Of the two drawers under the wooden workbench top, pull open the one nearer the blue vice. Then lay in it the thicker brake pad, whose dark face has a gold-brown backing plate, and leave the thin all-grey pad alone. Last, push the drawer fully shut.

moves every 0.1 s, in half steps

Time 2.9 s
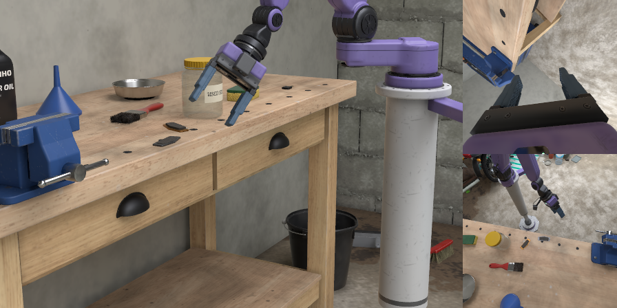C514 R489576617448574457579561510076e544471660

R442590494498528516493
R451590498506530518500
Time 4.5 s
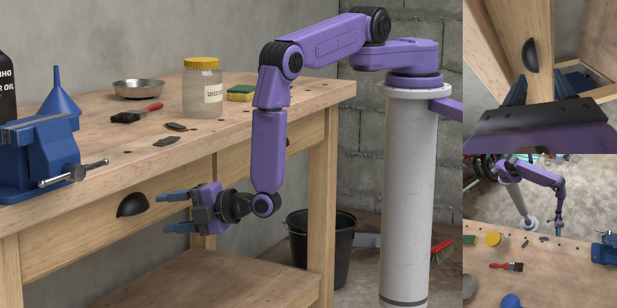C514 R465627622409518538517598496054e524548609

R482506514513516530500
R484502515513514532500
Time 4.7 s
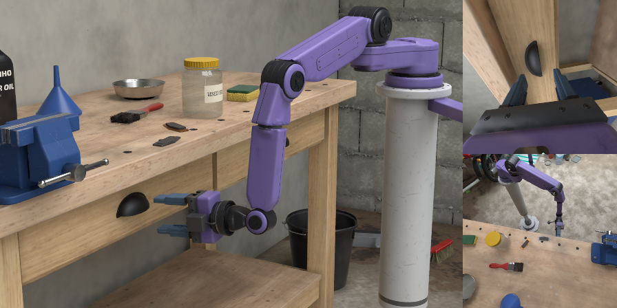C514 R463627623410505544506600500054e525557610

R484498515513514532500
R479494517512512528500
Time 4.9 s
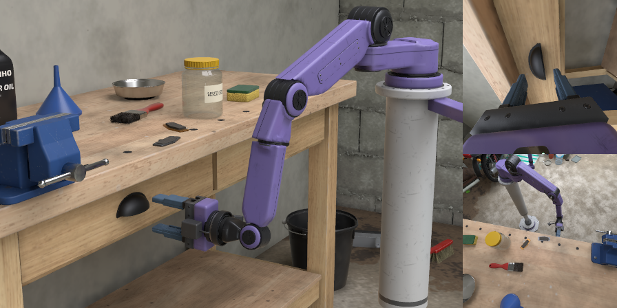C514 R461627625413492549494600505054e527566613

R472490520509508523496
R463488524504504516500
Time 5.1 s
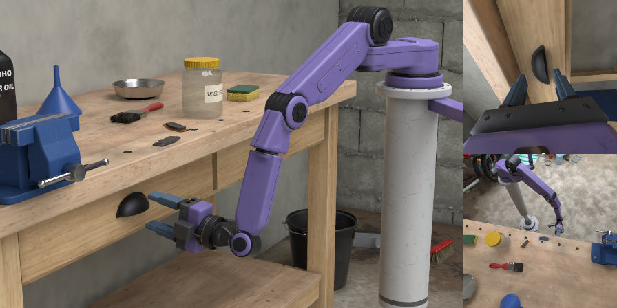C514 R458626627415484551486599509054e528573617

R454488528
R456490526
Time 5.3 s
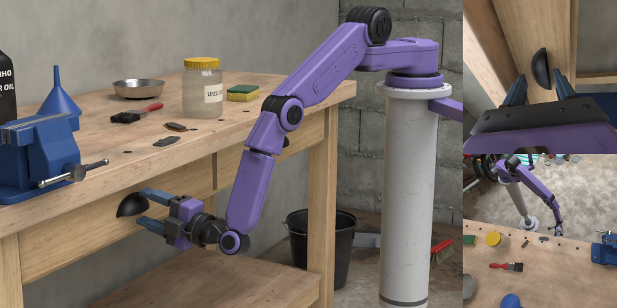C514 R453624631416483551485598509050e526575621

R468494519500500500500
R483498510
